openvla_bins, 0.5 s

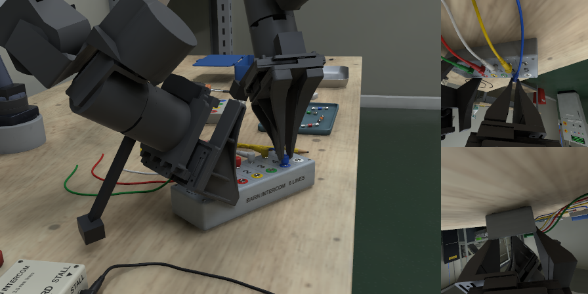R -10 48 573, 66 33 67, -62 -26 74, 65. L 79 4 613, 16 96 -23, 97 -11 21, 8. Camera 272, -4 -94 -34

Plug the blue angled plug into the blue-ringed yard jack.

128 128 128 128 128 128 186 128 130 128 127 128 128 80
